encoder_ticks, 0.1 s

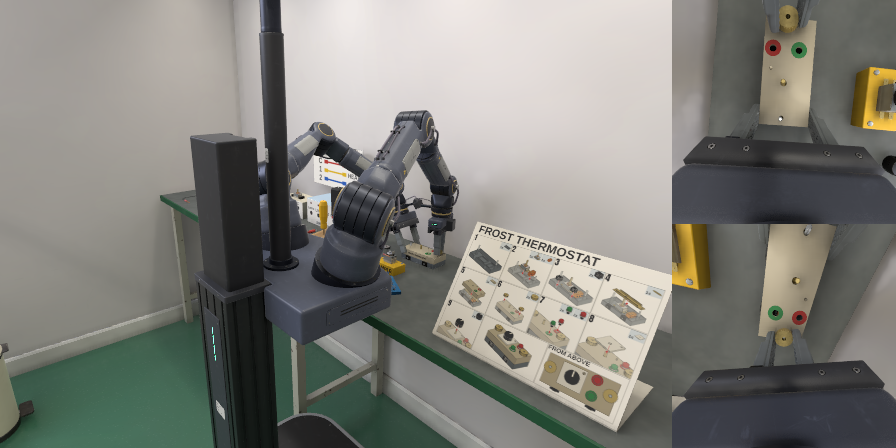R joints -29 73 -25 65 6 50 -92, 579 -22 58, 1 0 -100, 95 30 0, 24. L joints 20 69 30 75 -32 44 -73, 572 95 36, 1 -44 -90, -100 -1 0, 66. Torso joints 583. Base. Camera -572 -877 612, 60 73 -31, 77 -64 0
1717,2878,1765,2792,2119,2619,1001,24,2274,2833,2389,2900,1680,2549,1216,66,583,0,0,2048

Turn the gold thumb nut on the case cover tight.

1684,2895,1700,2792,2202,2626,1247,18,2275,2834,2390,2899,1680,2550,1214,61,584,0,0,2048
